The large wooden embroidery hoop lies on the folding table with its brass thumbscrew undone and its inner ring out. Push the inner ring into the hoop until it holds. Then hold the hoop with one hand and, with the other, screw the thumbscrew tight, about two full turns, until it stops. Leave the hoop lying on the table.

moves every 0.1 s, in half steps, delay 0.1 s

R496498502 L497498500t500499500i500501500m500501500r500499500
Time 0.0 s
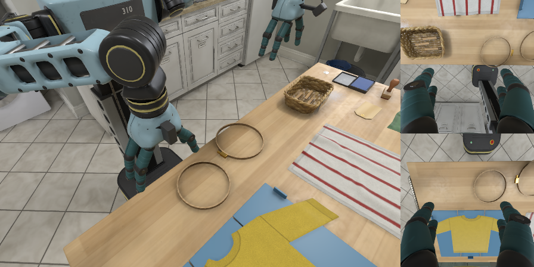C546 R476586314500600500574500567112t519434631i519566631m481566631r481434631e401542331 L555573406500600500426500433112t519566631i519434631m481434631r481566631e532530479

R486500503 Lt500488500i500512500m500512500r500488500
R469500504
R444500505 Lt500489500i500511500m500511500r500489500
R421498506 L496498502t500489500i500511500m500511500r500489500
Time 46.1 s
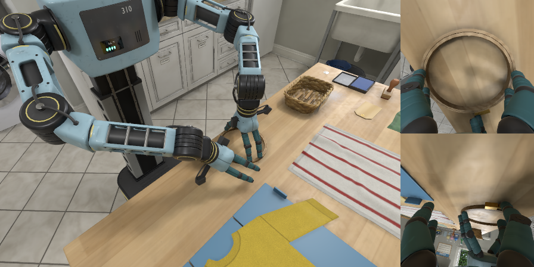C546 R519633346559575530437519575112t519434631i519566631m481566631r481434631e412577338 L528640373499600500539500408112t518580623i519423625m481422626r481578625e529573448

R513498515
R509520511
R502526504
R497518497
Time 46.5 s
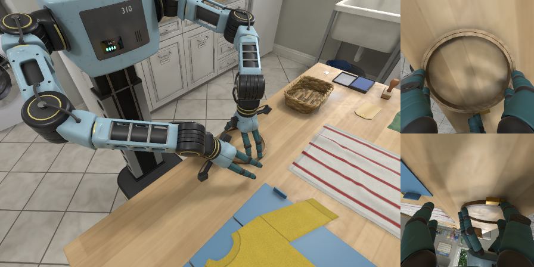C546 R520633348559575530437519575112t519434631i519566631m481566631r481434631e413578339 L528640373500600500538500408112t518580623i519423625m481422626r481578625e529573448

R497518497
R499514499
hold
hold
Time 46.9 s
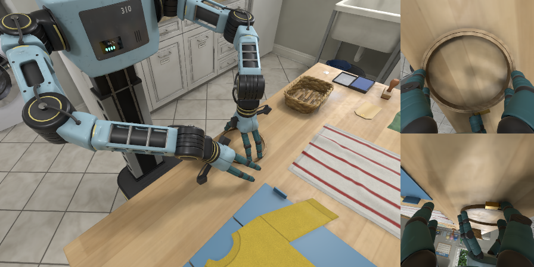C546 R520635347558575530437519575112t519434631i519566631m481566631r481434631e413578339 L528640373500600500538500408112t518580623i519423625m481422626r481578625e529573448

R500510500
R497510497
R493500493
R491486492i500499501
R500476500
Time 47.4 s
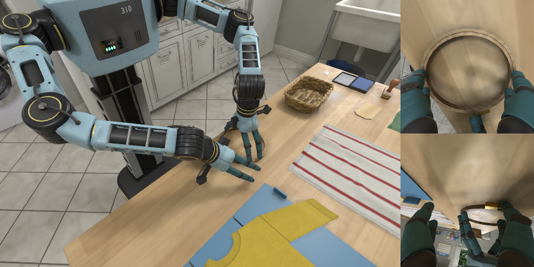C546 R519635347558575530437519575112t519434631i519566631m481566631r481434631e412578339 L528640373499600500538500408112t518580623i519423625m481422626r481578625e529573448

R510476512
R513498515
R509520511
R502526504
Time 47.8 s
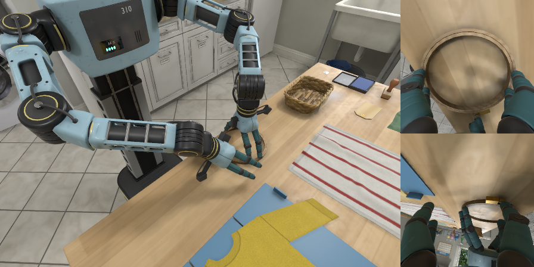C546 R520632348559575530437520575112t519434631i519566632m481566631r481434631e413578339 L528640373499600500538500408112t518580623i519423625m481422626r481578625e529573448

R497518497
R497518497i500500499
R499516499
R497516497
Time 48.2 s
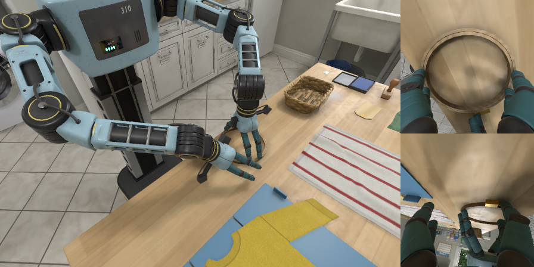C546 R520635347558575531437519575112t519434631i519567631m481566631r481434631e413578340 L528640373500600500538500408112t518580623i519423625m481422626r481578625e529573448

R497510497i500499501
R493498493
R491484492
R500476500i500499501
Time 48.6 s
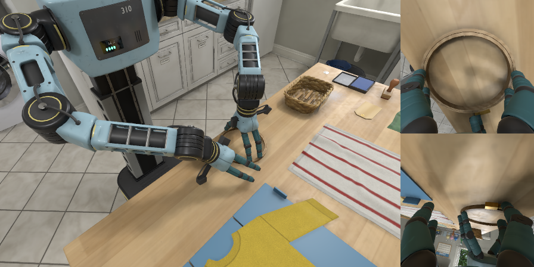C546 R519635347558575530437519575112t519434631i519567631m481566631r481434631e412578339 L528640373499600500539500408112t518580623i519423625m481422626r481578625e529573448

R510476512
R513498515
R509520511
R503526503
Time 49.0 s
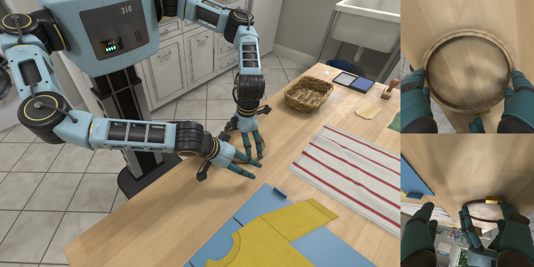C546 R520632348559575530437520575112t519434631i519566631m481566631r481434631e413578339 L528640373499600500538500408112t518580623i519423625m481422626r481578625e529573448

R497518497
R497518497
R497516497
R497518497i500499500
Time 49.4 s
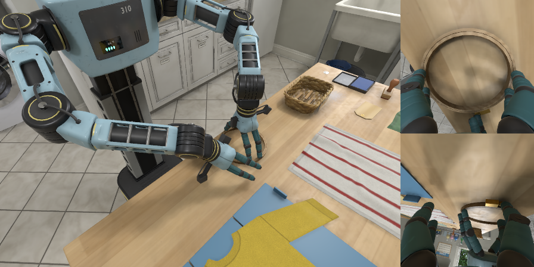C546 R520634347558575531437518575112t519434631i519567631m481566631r481434631e413578340 L528640373500600500538500408112t518580623i519423625m481422626r481578625e529573448

R497512497
R493500493
R491486492 L500512500
R500476500
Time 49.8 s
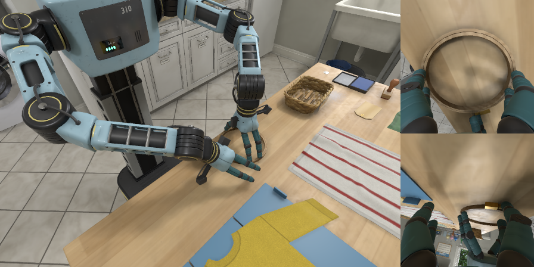C546 R519635347558575530437518575112t519434631i519567631m481566631r481434631e412578339 L528640373499600500538500408112t518580623i519423625m481422626r481578625e529573448

R510474512
R513498515 L500510503
R510520510
R503526503
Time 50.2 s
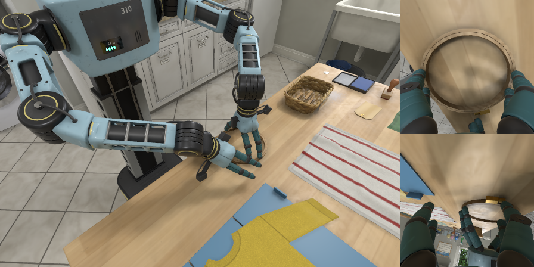C546 R520632348559575530437520575112t519434631i519566631m481566631r481434631e413578339 L528640373499600500538500408112t518580623i519422625m481422626r481578625e529573448

R497518497
R496516499
R499514499
R500512500i500499501
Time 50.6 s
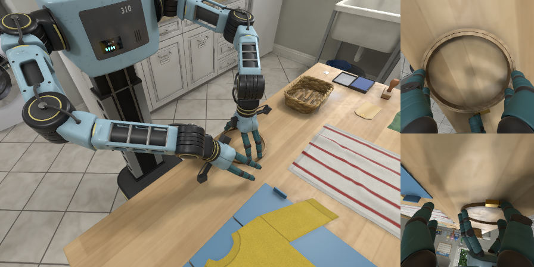C546 R520634347558575530437519575112t519434631i519567631m481566631r481434631e413578340 L528640373500600500538500408112t518580623i519423625m481422626r481578625e529573448

hold
hold
R497506497 Li500502501m500501500r500498501
R491504492i500498501 L500508500i500499500m500499500r500499500
R487496488 L500498500i500501500m500500501r500499500
